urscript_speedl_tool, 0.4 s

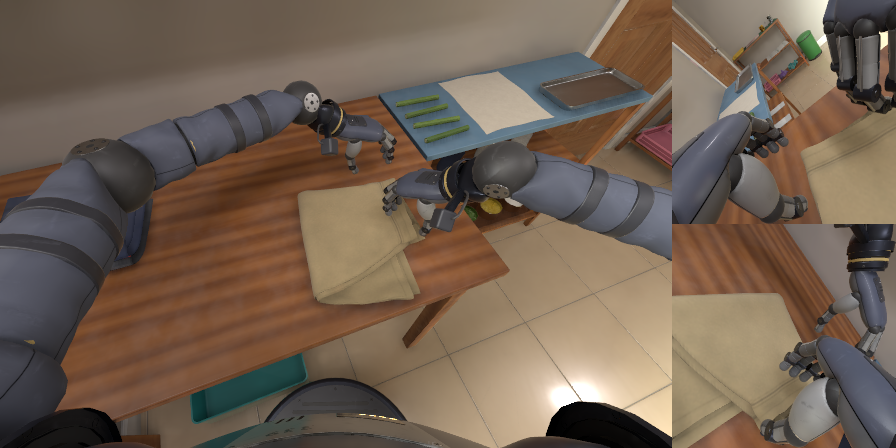R 139 474 341, 4 100 1, -72 2 69, 62, tips 15 8 125, 21 86 126, 4 85 125, -12 86 121, -27 88 109. L 81 477 501, 20 98 6, -94 21 -27, 62, tips 15 -8 124, 21 -86 126, 4 -85 126, -13 -86 122, -28 -88 109. Base. Camera 578, 0 82 57, 100 0 0

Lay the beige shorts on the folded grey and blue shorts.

speedl(in_tool([0.084, 0.015, -0.007, -0.05, 0.02, 0.61]), a=5) # right
rq_move(100) # right
set_thumb([0.000, 0.002, 0.000]) # right
set_index([0.000, 0.001, 0.000]) # right
set_middle([0.000, -0.001, 0.003]) # right
set_ring([0.000, -0.005, 0.000]) # right
set_little([0.000, -0.003, 0.000]) # right
speedl(in_tool([-0.006, 0.091, -0.022, -0.04, 0.00, 0.02]), a=5) # left
rq_move(103) # left
set_thumb([0.000, -0.001, -0.001]) # left
set_index([0.000, 0.005, 0.000]) # left
set_middle([-0.001, 0.007, 0.000]) # left
set_ring([0.000, 0.005, 0.000]) # left
set_little([0.000, 0.003, 0.000]) # left
set_base([0.000, 0.000, 0.000])
